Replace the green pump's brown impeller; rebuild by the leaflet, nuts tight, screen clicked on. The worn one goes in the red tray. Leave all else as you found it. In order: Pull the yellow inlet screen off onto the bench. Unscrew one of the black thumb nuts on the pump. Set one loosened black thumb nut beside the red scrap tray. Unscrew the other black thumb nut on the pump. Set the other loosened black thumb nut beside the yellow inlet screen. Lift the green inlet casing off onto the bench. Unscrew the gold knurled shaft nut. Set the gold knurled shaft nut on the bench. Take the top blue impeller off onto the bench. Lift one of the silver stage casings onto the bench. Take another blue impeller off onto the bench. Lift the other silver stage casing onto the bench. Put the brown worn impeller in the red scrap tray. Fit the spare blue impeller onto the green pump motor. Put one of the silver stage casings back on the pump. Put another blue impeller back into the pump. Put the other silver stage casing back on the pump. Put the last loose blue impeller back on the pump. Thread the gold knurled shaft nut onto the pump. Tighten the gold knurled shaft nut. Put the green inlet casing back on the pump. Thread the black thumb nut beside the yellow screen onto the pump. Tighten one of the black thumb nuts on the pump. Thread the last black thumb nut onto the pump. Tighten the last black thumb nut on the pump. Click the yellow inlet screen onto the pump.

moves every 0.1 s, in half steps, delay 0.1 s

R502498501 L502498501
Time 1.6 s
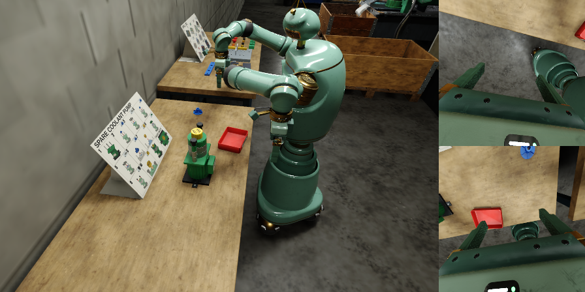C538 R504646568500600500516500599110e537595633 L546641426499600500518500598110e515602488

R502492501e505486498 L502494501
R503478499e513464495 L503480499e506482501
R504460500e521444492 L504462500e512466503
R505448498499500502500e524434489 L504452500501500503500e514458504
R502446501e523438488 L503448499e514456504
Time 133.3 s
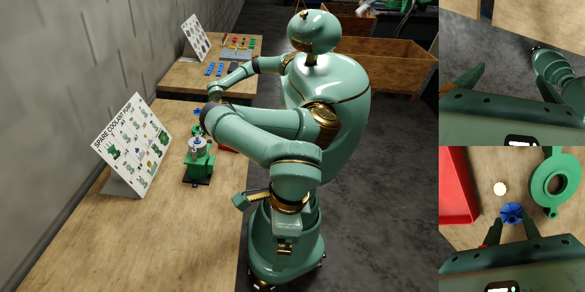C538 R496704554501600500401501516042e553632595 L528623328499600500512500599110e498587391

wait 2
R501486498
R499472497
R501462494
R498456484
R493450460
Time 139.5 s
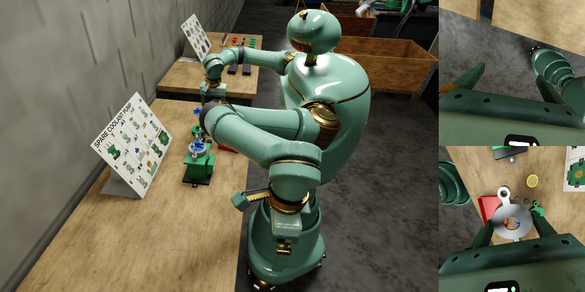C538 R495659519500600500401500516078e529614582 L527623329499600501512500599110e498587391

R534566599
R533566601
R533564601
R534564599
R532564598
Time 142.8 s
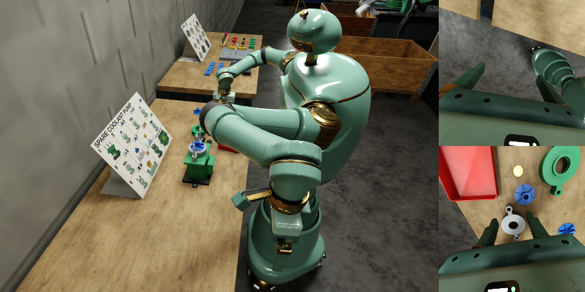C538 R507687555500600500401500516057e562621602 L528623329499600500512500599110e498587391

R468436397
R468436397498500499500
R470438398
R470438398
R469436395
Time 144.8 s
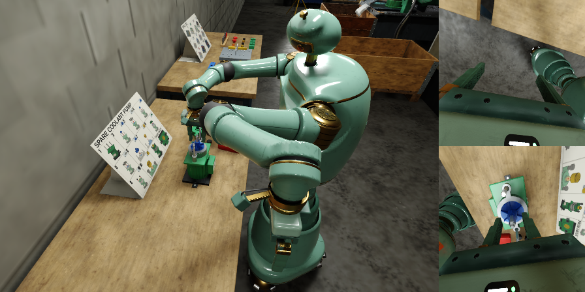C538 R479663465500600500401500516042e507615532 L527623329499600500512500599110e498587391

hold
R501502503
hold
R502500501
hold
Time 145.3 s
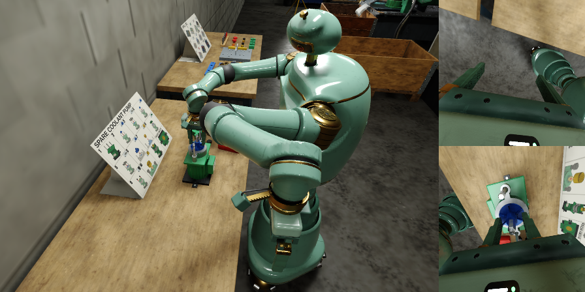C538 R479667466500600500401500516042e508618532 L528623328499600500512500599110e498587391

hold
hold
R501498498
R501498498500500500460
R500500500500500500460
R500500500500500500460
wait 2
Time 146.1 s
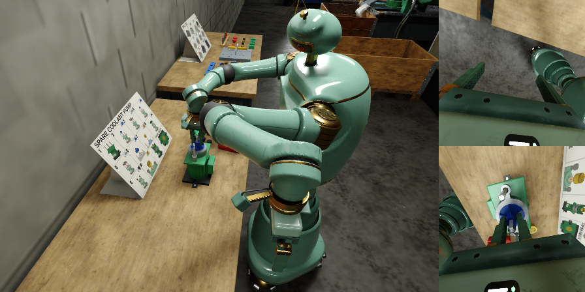C538 R478667465500600500401500516022e508618532 L528623329499600500512500599110e498587391

hold
R502498501
R502490501
R500478500
R500464500
R502454501
R502440501
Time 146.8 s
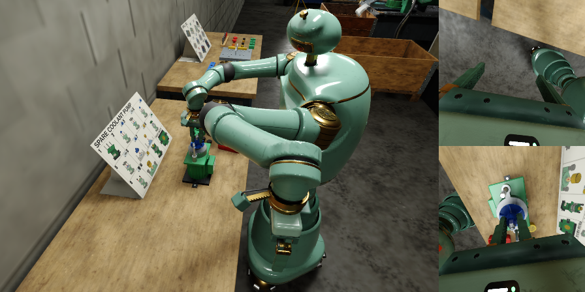C538 R478662465500600500401500516022e507615532 L527623328499600500512500599110e498587391

R502428501
R502422501
R502426505
R502440525
R505458550
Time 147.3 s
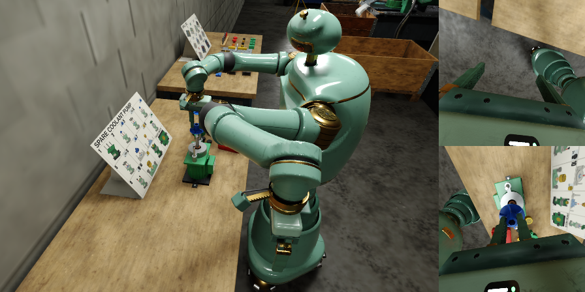C538 R479644466500600500401500516022e507602531 L528623328499600500512500599110e498587391

R506478583
R508498608e517510598
R510520619
R512540620
R512556616
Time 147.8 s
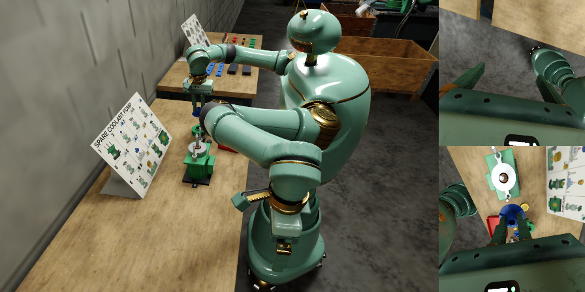C538 R480640489500600499401500516022e511602553 L528623329499600501512500599110e498587391

R509568611
R508572608
R510572609
R510572609
R509572606
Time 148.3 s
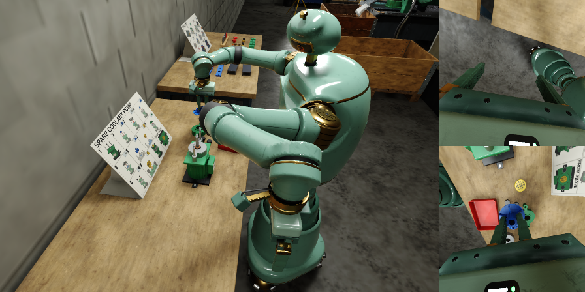C538 R483658519500600499401500516022e525612578 L527623329499600501512500599110e498587391

R509572606
R509570606
R509570606
R509570606502500501500
R510570604
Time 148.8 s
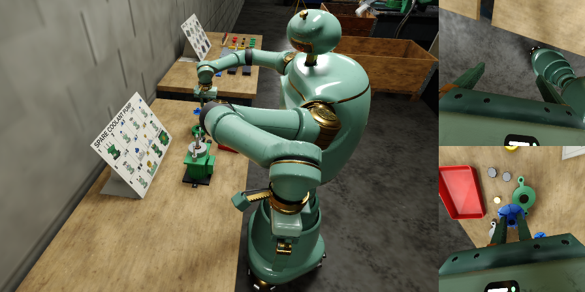C538 R485678549501600499401501516022e542620593 L528623329499600501512500599110e498587391

R509568597
R507572570
R503574543
R500566520
R500552504
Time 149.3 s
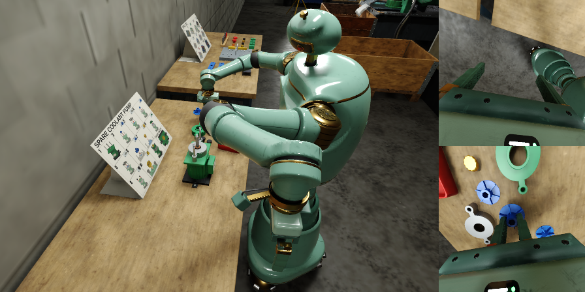C538 R487698570501600500401501516022e552626597 L528623329499600500512500599110e498587391

R501536498
R501524498
R501512498
hold
hold
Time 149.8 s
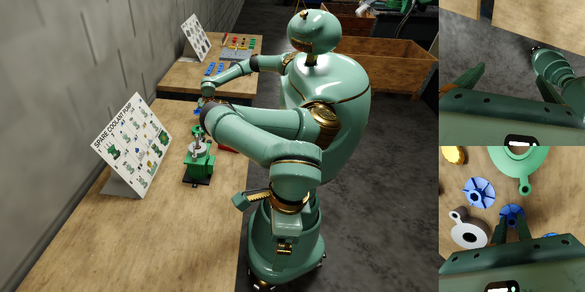C538 R487707571500600500401500516022e552630595 L528623328499600500512500599110e498587391

R500500500
R502498501500500500520
hold
hold
hold
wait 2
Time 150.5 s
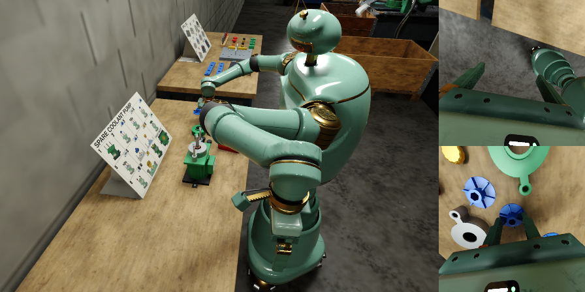C538 R487707571500600500401500516042e552630595 L528623329499600500512500599110e498587391

R500486500
R501472498
R500456496
R500446489
R497444466
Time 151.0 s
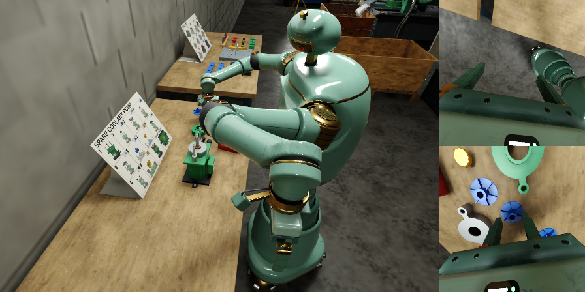C538 R487700570500600500401500516042e552627596 L528623329499600500512500599110e498587391

R495448439500500500540
R495444415500500500540
R493436399500500500540
R492434392
R492434390
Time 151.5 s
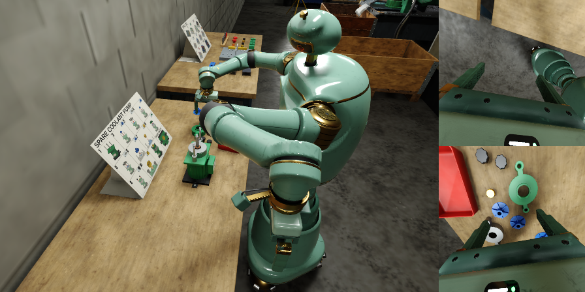C538 R485683550499600500401499516100e545623594 L528623329499600500512500599110e498587391

R492432390
R492432392
R492432392
R492432392
R494432391
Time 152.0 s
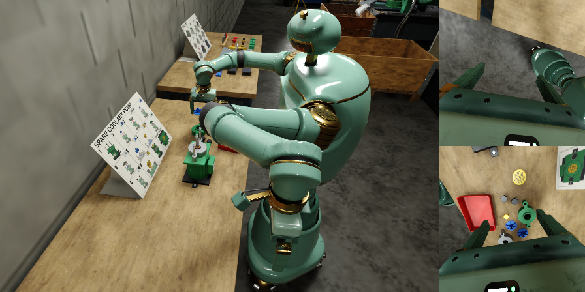C538 R483665520499600501401499516100e527618580 L528623329499600500512500599110e498587391

R494434391498500499500
R492438390
R491444388
R492458381
R492476381
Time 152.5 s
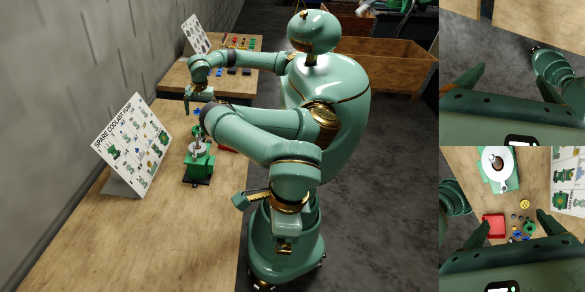C538 R481650493500600500401500516100e512608557 L528623329499600500512500599110e498587391

R492494392
R494512413
R496540442
R497564471
R498582490
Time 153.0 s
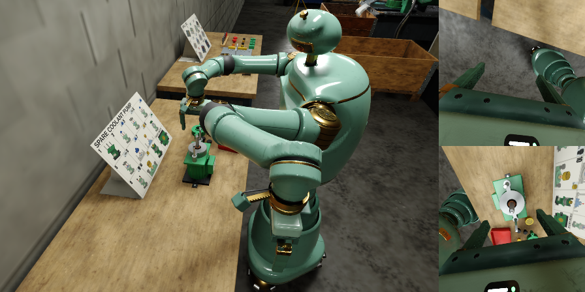C538 R479652466500600500401500516100e507607532 L528623328499600500512500599110e498587391

R498590499
R499576502
R501556503
R501536503
R502524501
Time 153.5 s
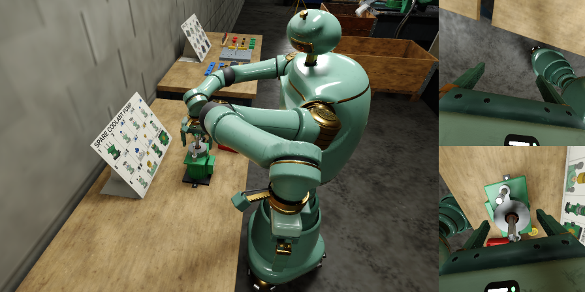C538 R478672466500600500401500516100e508620532 L528623328499600500512500599110e498587391

R502512501
hold
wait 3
R501498498
R499498497500500500460
R499500497500500500460
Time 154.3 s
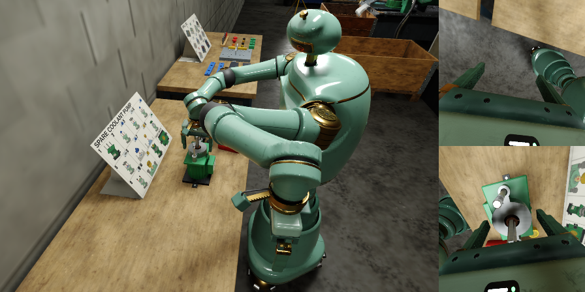C538 R478674466500600500401500516100e508623532 L528623328499600500512500599110e498587391

R500500500500500500460
R502500501500500500490
R502500501500500500490
R502500501500500500490
R502498501
R502490501
R500478500
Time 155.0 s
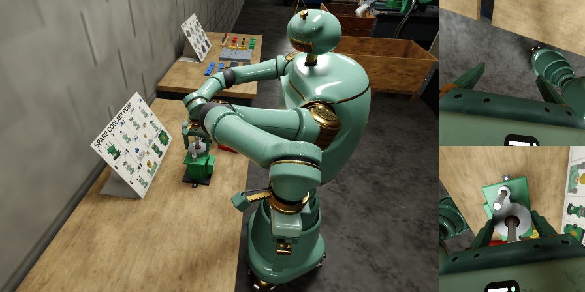C538 R478674465500600500401500516078e508623531 L528623328499600500512500599110e498587391

R500464500
R502454501
R502440501
R500430500
R501424498
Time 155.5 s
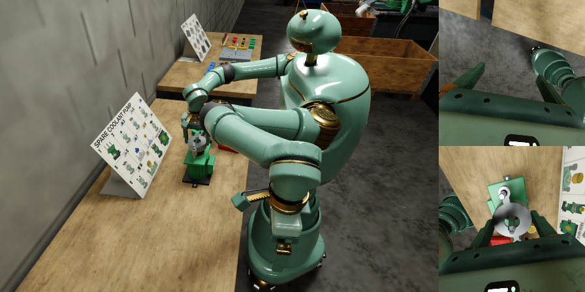C538 R478664465500600500401500516078e507616532 L527623328499600500512500599110e498587391

R502424501
R502426505
R504432515
R510452539
R513472566
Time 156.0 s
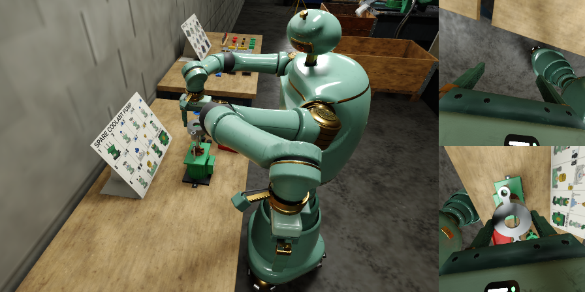C538 R479644467500600500401500516078e507603532 L527623328499600500512500599110e498587391

R518490595
R523504614
R525520619e534526610
R525534619
R524544617
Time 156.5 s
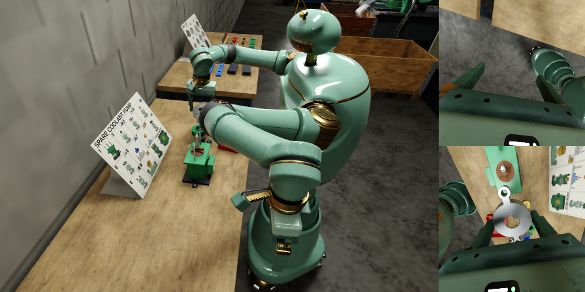C538 R484643492499600499401499516078e512604557 L527623329499600501512500599110e498587391

R523550614
R523554614
R523554614
R524552612
R524550612
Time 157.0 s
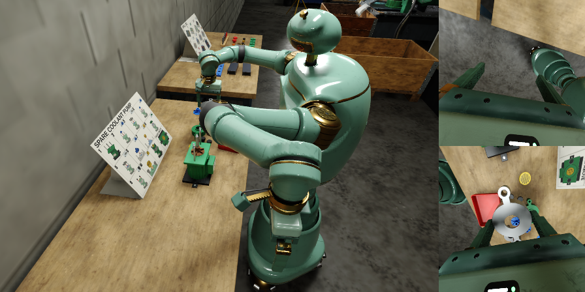C538 R490657523500600499401500516078e530612583 L527623329499600501512500599110e498587391

R524550612
R524550612
R524550612
R524550612
R524550612
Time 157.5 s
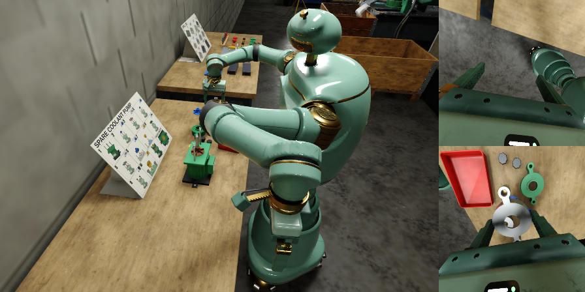C538 R496671554500600499401500516078e553616599 L528623329499600501512500599110e498587391

R522550612
R522550612
R523548610
R523548605
R520548596
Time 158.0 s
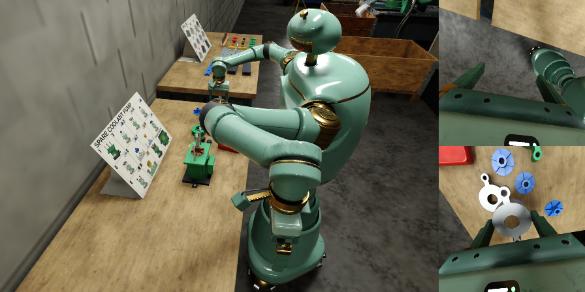C538 R502685585500600499401500516078e570616605 L528623329499600500512500599110e498587391

R513556566502500501500
R507562535
R503558514
R501548503
R502536496
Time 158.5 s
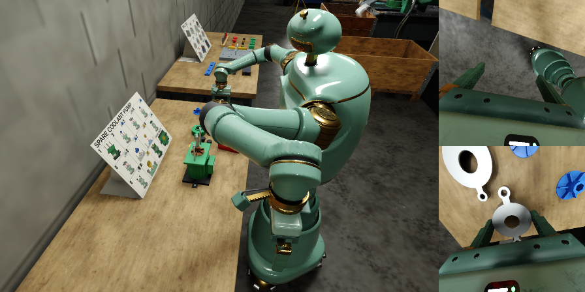C538 R505701601500600500401500516078e572619605 L527623329499600500512500599110e498587391

R501522498
R501510498
hold
hold
R501500498
R501500498500500500522
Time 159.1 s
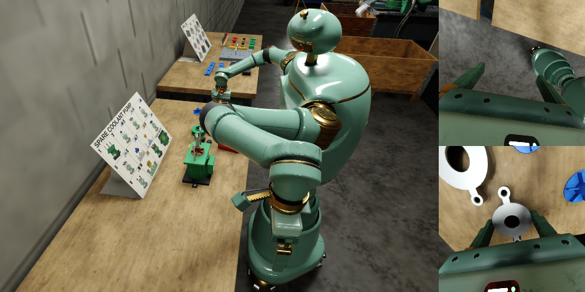C538 R505707601500600500401500516078e571621604 L528623329499600500512500599110e498587391

hold
R500498500
hold
hold
hold
R502486501
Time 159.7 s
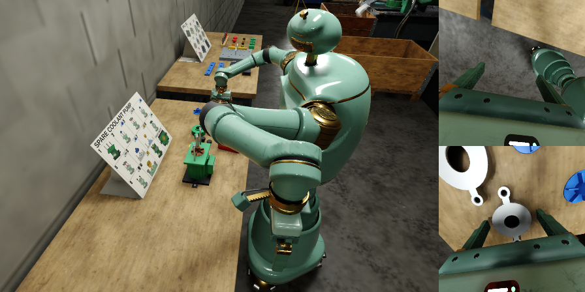C538 R505706601500600500401500516100e571621604 L528623329499600500512500599110e498587391

R501472498
R500458496
R500450489
R495452465
R487458438500500500460
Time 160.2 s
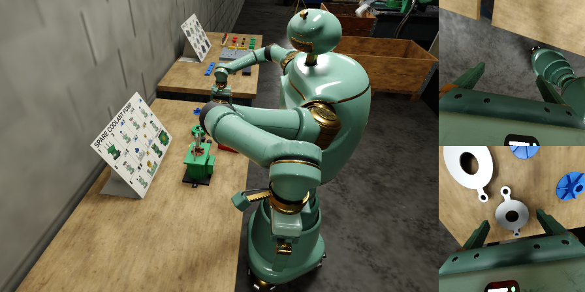C538 R505698600500600500401500516100e573618605 L528623329499600500512500599110e498587391

R481456412500500500460
R480452394500500500460e464498493
R479450387498500499479e452496490
R478448384e442504484
R478448384
